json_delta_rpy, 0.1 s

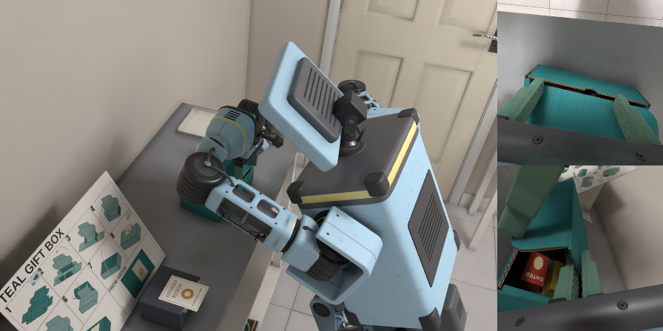R 494 -83 973, 26 93 -24, 61 4 79, 7. L 416 -29 979, 2 -1 -100, -1 100 -1, 91. Base. Camera -81 1048 1975, 32 -70 -63, -89 -45 5

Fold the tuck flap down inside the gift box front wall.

{"right": {"position": {"x": -0.7, "y": -0.4, "z": -0.9}, "grip": 0.04}, "left": {"position": {"x": 4.9, "y": -0.2, "z": -7.3}}}
